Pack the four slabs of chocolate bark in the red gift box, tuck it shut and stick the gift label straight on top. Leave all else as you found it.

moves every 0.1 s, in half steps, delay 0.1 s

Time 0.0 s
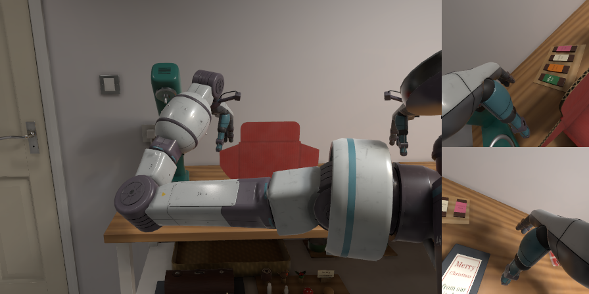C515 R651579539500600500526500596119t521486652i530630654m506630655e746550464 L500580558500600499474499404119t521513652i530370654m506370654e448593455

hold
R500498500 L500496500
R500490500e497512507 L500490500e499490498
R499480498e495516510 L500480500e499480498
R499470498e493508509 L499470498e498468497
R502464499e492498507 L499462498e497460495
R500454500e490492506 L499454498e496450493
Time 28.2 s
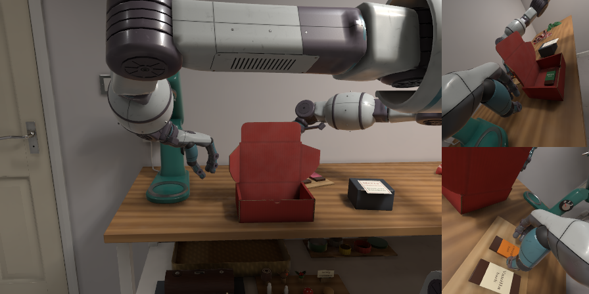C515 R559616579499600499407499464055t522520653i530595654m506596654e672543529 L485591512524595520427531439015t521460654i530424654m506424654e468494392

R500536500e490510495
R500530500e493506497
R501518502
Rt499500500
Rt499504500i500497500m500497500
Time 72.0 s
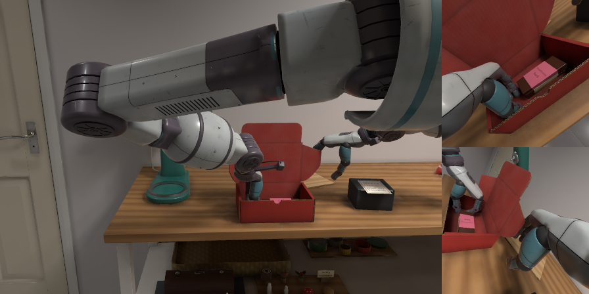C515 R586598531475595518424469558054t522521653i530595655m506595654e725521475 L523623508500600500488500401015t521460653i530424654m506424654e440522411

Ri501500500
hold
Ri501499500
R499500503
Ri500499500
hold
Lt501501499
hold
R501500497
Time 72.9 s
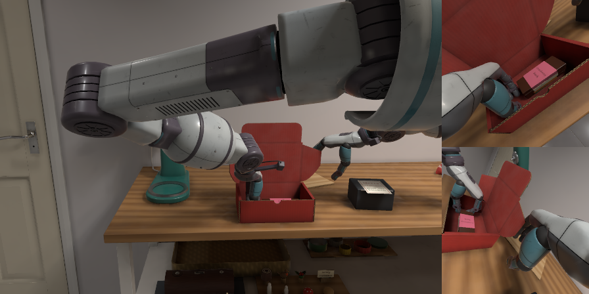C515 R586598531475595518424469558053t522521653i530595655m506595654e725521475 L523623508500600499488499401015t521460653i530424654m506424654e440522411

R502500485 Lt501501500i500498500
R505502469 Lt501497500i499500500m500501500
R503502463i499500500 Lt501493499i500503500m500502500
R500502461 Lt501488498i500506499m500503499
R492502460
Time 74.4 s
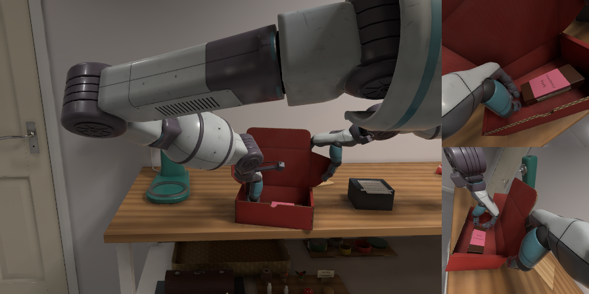C515 R571592513475595518424469558054t522521653i530595654m506595654e719528478 L523623508500600500488500401010t522456652i530427654m506426654e440522411

R559500497e552480474 L498500497
R582500500e570476458 L500480496m500499501
R584496508498500504500t500502500i500497500m500498500e572476452 L500450493t500502501
R569488514492504510500i500499500m500499500e560478457 L501416490t500502500i500499500m500499500
R543486521484510516500t500507500i500496500m500498500e541488468 L498406478t500502500i500499500
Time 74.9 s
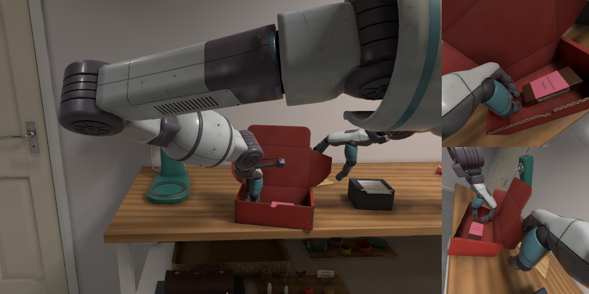C515 R586591513475595518425469558053t522521653i530595654m506595654e731523470 L523618508500600500488500401013t522458653i530426654m506425655e439520409

R514480531478514522500t500513498i500493499m500496499 L495410456t500501500
R496476540475516524500t499500500i500498500m500499500 L485420437500502500500
R487478540474516527500 L471434424500502496500
R487478540474518527500t500493501 L452444431499504491500
R489476539476518526500 L423460453499508482500
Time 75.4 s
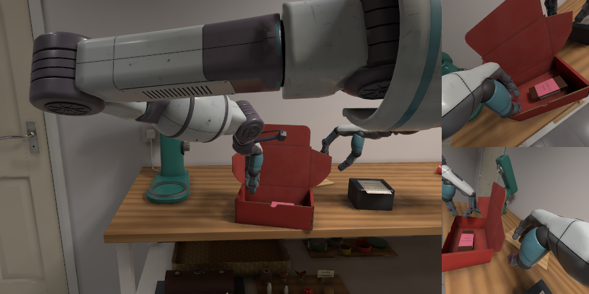C515 R589585522456590503440468573046t521525653i530591654m506592654e736523466 L519595494502600501487501401015t521460653i530425654m506424654e433505388

R489476537478516525500 L405470478500510477500
R489482532481514523500 L404480495502510476500
R490486530484512519500 L413486503501510478500
R493488523486510515500 L423488511502508480500
R497490518491508512500 L436484522504508479500e502496480
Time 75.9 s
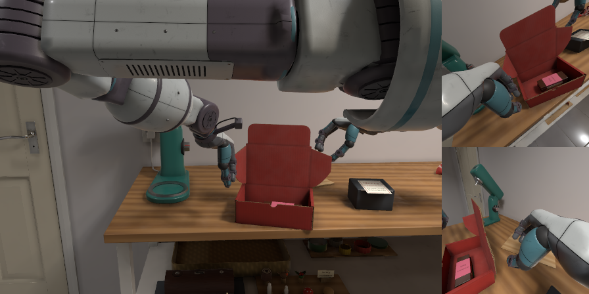C515 R585579529439579494456473586048t522524653i530592654m506592654e735527466 L499589489519598500479505402015t521460653i530425654m506424654e433493368

R497496511493506509500 L448486529503508477500e500510496
R497498507494504506500 L460484543502510476500t500503500i500497500m500497500e498524515
R497496507 L475484564502512473500t500507500i500493500m500493500e498530550
Re500498500 L493482589503514470500t500510500i500490500m500490500
L504484603502514468500t500511500i500489500m500489500
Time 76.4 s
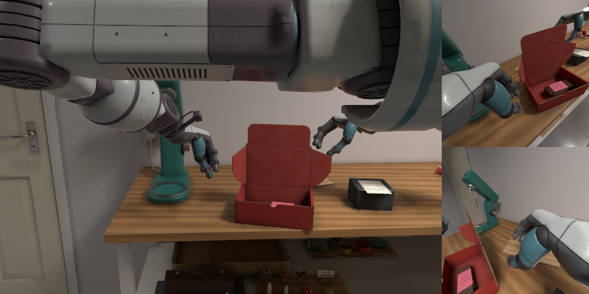C515 R584578531435575492461475589048t522524653i530592654m506592654e735528466 L489584498537593500473511405020t521462653i530422654m506422654e433497371

L512476609504514467500t500511500i500489500m500489500
L514484601502514468500m500493500
L514484592504512472500
L508486572504508479500
L506492548501506486500
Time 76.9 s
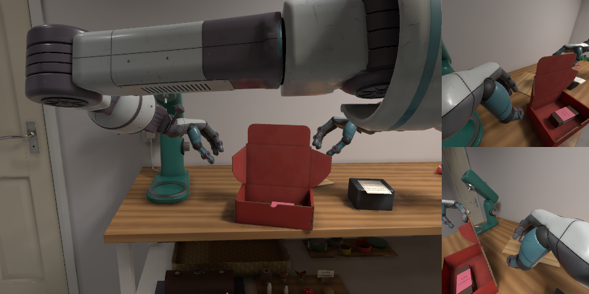C515 R584578532435576492461475589048t522524653i530592654m506592654e734528466 L492579524561579496465522409048t521476653i530408654m506408654e435508397

L504496523500502493500
L501500506
hold
hold
hold
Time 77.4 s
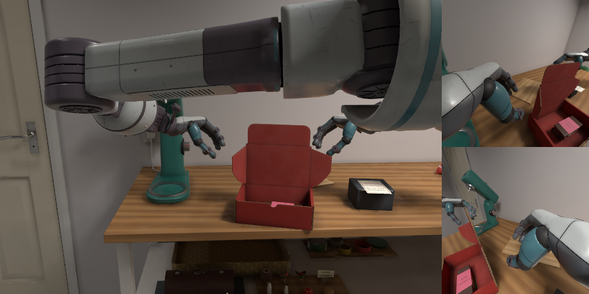C515 R584578532435576492461475588048t522524653i530592654m506592654e734528466 L493578530566575495464525410048t521476653i530408654m506408654e436511404

hold
R500502500
hold
hold
R502500496i500501500 L500500496t500499500
